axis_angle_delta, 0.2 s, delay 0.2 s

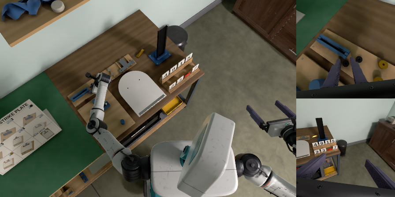R 300 -354 439, 82 14 -56, 15 -99 -3, 128. L 582 549 25, 10 52 -85, 98 -20 0, 31. Base. Camera -6 170 1388, 35 0 -94, -3 -100 -1

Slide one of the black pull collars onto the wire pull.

left position: 0.0 0.0 0.0; gripper: 1.7
base: 0.0 0.0 0.0
